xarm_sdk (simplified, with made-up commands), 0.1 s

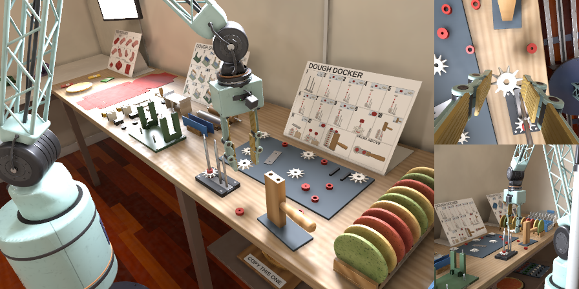R 509 -393 143, 1 -1 -100, -95 33 -1, 54. Camera -23 -1017 672, 50 71 -50, 76 -63 -13
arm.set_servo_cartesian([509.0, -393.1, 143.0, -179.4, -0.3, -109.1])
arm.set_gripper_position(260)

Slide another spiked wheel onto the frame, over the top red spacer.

arm.set_servo_cartesian([505.8, -369.1, 190.3, -180.0, 0.1, -108.6])
arm.set_gripper_position(216)
